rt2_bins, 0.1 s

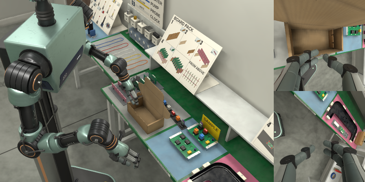R 439 -216 291, 47 15 -87, 88 -8 46, 20, tips 0 -19 145, 12 18 146, -12 18 146. L 312 298 129, 43 -16 -89, 59 -70 41, 10, tips 0 17 145, 12 -10 146, -12 -10 147. Base. Camera 656 -916 1341, -20 72 -67, 96 26 0

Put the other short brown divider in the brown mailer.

0 128 128 128 128 128 128 214 128 128 128 128 128 128 128 128 128 119 139 131 129 137 127 235 128 128 128 128 128 128 128 128 128 128 128 128
